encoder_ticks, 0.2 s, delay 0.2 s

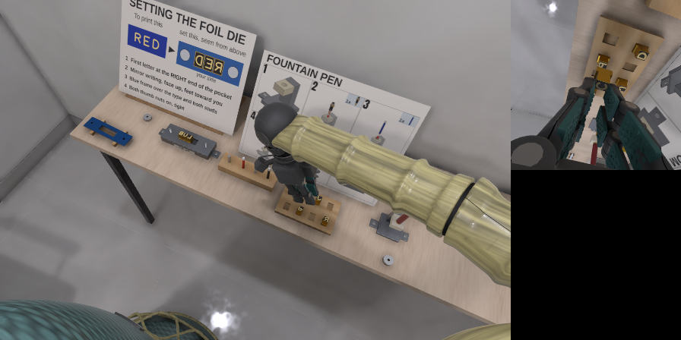R joints 125 37 59 120 101 94 -20, 616 -185 119, 3 -43 -90, 100 7 0, 14. Torso joints 501. Base. Camera 244 -206 801, 47 20 -86, 46 -88 5
3468,2468,2717,3417,3202,3112,1815,14,501,0,0,2048

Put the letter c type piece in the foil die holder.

3458,2334,2771,3357,3280,3112,1879,0,502,0,0,2048
